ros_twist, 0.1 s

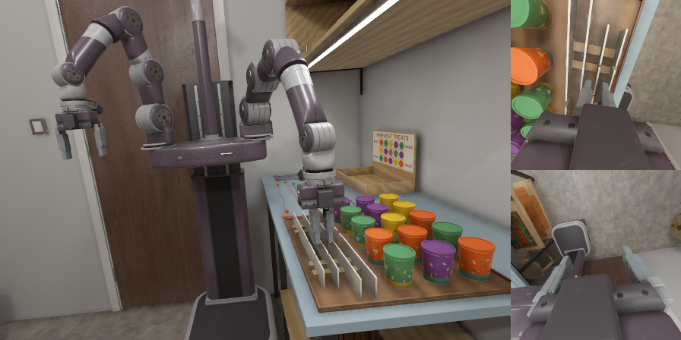R 275 -341 281, 0 0 -100, 0 -100 0, 94. L 529 297 68, 8 0 -100, -1 -100 0, 18. Base. Camera 1080 139 347, -98 3 -20, 5 100 -8

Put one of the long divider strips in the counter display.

right_twist: {linear: {x: 0.000, y: 0.000, z: 0.000}, angular: {x: 0.00, y: 0.00, z: 0.00}}
right_gripper: {position: 0.094}
left_twist: {linear: {x: 0.005, y: 0.001, z: -0.078}, angular: {x: 0.00, y: 0.00, z: 0.00}}
left_gripper: {position: 0.018}
cmd_vel: {linear: {x: 0.000, y: 0.000}, angular: {z: 0.00}}
